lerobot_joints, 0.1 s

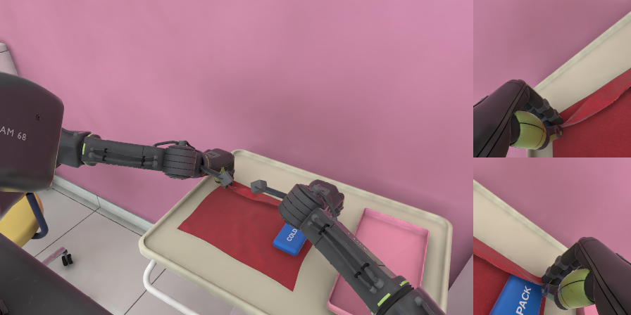R joints 70 35 -76 101 24 -73 70, 605 -120 814, 30 -1 -95, 95 -2 30, 0, tips 15 38 124, 21 50 125, 4 50 126, -13 47 122, -28 49 109. L joints 80 38 -91 100 28 -65 78, 606 128 799, 28 -1 -96, -96 1 -29, 0, tips 15 -39 125, 22 -52 126, 3 -50 125, -12 -47 122, -28 -49 109. Torso joints 278. Base. Camera 23 -250 1381, 70 42 -58, 52 -85 1
{"right_j1.pos": 70.0, "right_j2.pos": 34.7, "right_j3.pos": -75.8, "right_j4.pos": 100.9, "right_j5.pos": 24.0, "right_j6.pos": -73.4, "right_j7.pos": 70.1, "right_grip.pos": 0, "right_thumb_x.pos": 14.9, "right_thumb_y.pos": 38.5, "right_thumb_z.pos": 124.4, "right_index_x.pos": 21.1, "right_index_y.pos": 50.3, "right_index_z.pos": 125.3, "right_middle_x.pos": 3.9, "right_middle_y.pos": 50.3, "right_middle_z.pos": 125.6, "right_ring_x.pos": -12.7, "right_ring_y.pos": 47.2, "right_ring_z.pos": 121.5, "right_little_x.pos": -27.9, "right_little_y.pos": 48.8, "right_little_z.pos": 109.3, "left_j1.pos": 79.7, "left_j2.pos": 37.6, "left_j3.pos": -90.9, "left_j4.pos": 100.3, "left_j5.pos": 28.4, "left_j6.pos": -64.5, "left_j7.pos": 77.7, "left_grip.pos": 0, "left_thumb_x.pos": 14.6, "left_thumb_y.pos": -39.1, "left_thumb_z.pos": 125.0, "left_index_x.pos": 21.6, "left_index_y.pos": -51.9, "left_index_z.pos": 126.1, "left_middle_x.pos": 3.3, "left_middle_y.pos": -50.4, "left_middle_z.pos": 125.4, "left_ring_x.pos": -12.4, "left_ring_y.pos": -47.2, "left_ring_z.pos": 121.9, "left_little_x.pos": -28.0, "left_little_y.pos": -49.1, "left_little_z.pos": 109.3, "t1.pos": 278.5, "forward.pos": 0.0, "left.pos": 0.0, "turn_left.pos": 0.0}

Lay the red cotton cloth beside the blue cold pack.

{"right_j1.pos": 72.2, "right_j2.pos": 33.4, "right_j3.pos": -76.2, "right_j4.pos": 97.6, "right_j5.pos": 29.5, "right_j6.pos": -73.4, "right_j7.pos": 67.8, "right_grip.pos": 0, "right_thumb_x.pos": 15.9, "right_thumb_y.pos": 45.5, "right_thumb_z.pos": 122.4, "right_index_x.pos": 21.1, "right_index_y.pos": 45.3, "right_index_z.pos": 124.3, "right_middle_x.pos": 3.9, "right_middle_y.pos": 49.3, "right_middle_z.pos": 124.6, "right_ring_x.pos": -12.7, "right_ring_y.pos": 49.2, "right_ring_z.pos": 121.5, "right_little_x.pos": -27.9, "right_little_y.pos": 50.8, "right_little_z.pos": 109.3, "left_j1.pos": 81.1, "left_j2.pos": 36.4, "left_j3.pos": -90.7, "left_j4.pos": 97.9, "left_j5.pos": 34.8, "left_j6.pos": -64.9, "left_j7.pos": 74.3, "left_grip.pos": 0, "left_thumb_x.pos": 15.6, "left_thumb_y.pos": -49.1, "left_thumb_z.pos": 122.0, "left_index_x.pos": 20.6, "left_index_y.pos": -45.9, "left_index_z.pos": 124.1, "left_middle_x.pos": 4.3, "left_middle_y.pos": -49.4, "left_middle_z.pos": 124.4, "left_ring_x.pos": -12.5, "left_ring_y.pos": -49.2, "left_ring_z.pos": 121.9, "left_little_x.pos": -28.0, "left_little_y.pos": -51.1, "left_little_z.pos": 109.3, "t1.pos": 278.6, "forward.pos": 0.0, "left.pos": 0.0, "turn_left.pos": 0.0}
